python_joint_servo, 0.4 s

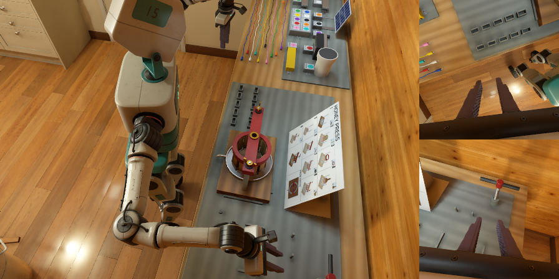R joints 122 98 -108 90 -93 66 -2, 479 -627 214, 62 -6 -79, -10 -100 0, 36. L joints 133 70 -100 107 -66 114 16, 359 362 317, 1 0 -100, -43 -90 -1, 34. Torso joints 396. Base. Camera 256 -839 1178, 1 59 -81, 100 -3 0
right.servo_j([2.135, 1.704, -1.876, 1.564, -1.623, 1.157, -0.042])
right.gripper.move(0.036)
left.servo_j([2.326, 1.220, -1.743, 1.872, -1.153, 1.998, 0.279])
left.gripper.move(0.034)
torso.move(0.396)
base.move(0.000, 0.000, 0.000)

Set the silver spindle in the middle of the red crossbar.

right.servo_j([2.135, 1.706, -1.876, 1.563, -1.621, 1.155, -0.047])
left.servo_j([2.324, 1.215, -1.744, 1.869, -1.154, 1.998, 0.280])
base.move(0.000, 0.000, 0.128)
